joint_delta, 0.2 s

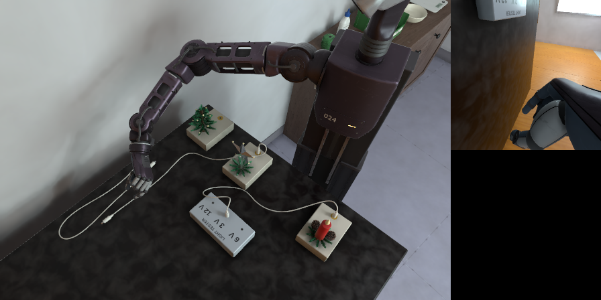R joints 26 78 -47 75 -24 31 27, 519 -464 1151, 78 -22 -59, 28 96 0, 16, tips 12 20 104, 13 60 105, 5 37 62, -9 33 56, -18 33 50. Torso joints 927. Base. Camera 810 20 2071, -50 -28 -82, -49 87 0

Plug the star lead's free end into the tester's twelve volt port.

R497503501506502496499501t500500500m500500500r500500500l500500500 B536466499
